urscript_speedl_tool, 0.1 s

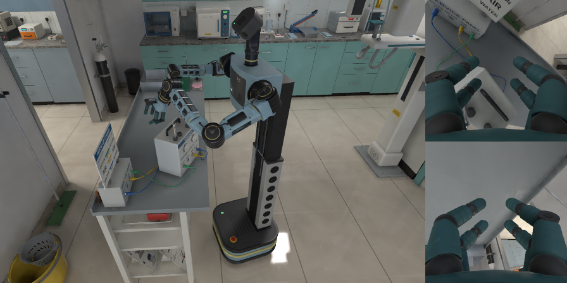R -327 825 1591, -36 93 12, -81 -25 -54, 26, tips 19 -21 131, 19 21 131, -19 20 131, -19 -20 131. L -310 684 1121, -56 82 14, -45 -44 78, 45, tips 19 31 131, 19 -31 131, -19 -31 131, -19 30 132. Base. Camera 1928, 0 60 80, 100 1 0

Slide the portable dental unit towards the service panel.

speedl(in_tool([0.058, -0.006, 0.012, -0.06, 0.06, 0.13]), a=5) # right
rq_move(212) # right
set_thumb([0.000, 0.040, 0.000]) # right
set_index([0.000, -0.040, 0.000]) # right
set_middle([0.000, -0.030, 0.000]) # right
set_ring([0.000, 0.040, 0.000]) # right
speedl(in_tool([-0.043, 0.027, 0.007, 0.03, -0.02, -0.21]), a=5) # left
rq_move(153) # left
set_thumb([0.000, 0.000, 0.000]) # left
set_index([0.000, 0.000, 0.000]) # left
set_middle([0.000, 0.000, 0.000]) # left
set_ring([0.000, 0.000, 0.000]) # left
set_base([0.000, 0.000, 0.00])
